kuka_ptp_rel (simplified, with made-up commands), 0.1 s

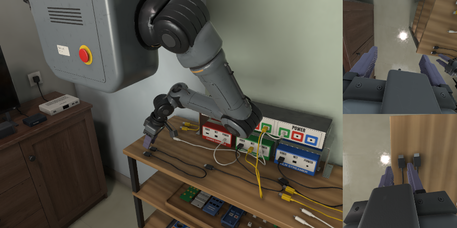R joints 28 21 -77 106 -61 -45 44, 217 68 72, -7 40 -91, 99 17 0, 32. L joints 130 72 -128 128 -84 10 142, 360 370 359, 0 0 -100, 0 -100 0, 94. Torso joints 560. Base. Camera -471 -613 704, 69 55 -46, 60 -80 -5

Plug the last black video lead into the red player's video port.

R: PTP_REL {A1 -0.92, A2 -0.41, A3 -0.63, A4 -1.83, A5 3.23, A6 -0.52, A7 -1.96}
L: PTP_REL {A1 0.05, A2 0.08, A3 -0.01, A4 0.03, A5 -0.09, A6 0.00, A7 -0.05}
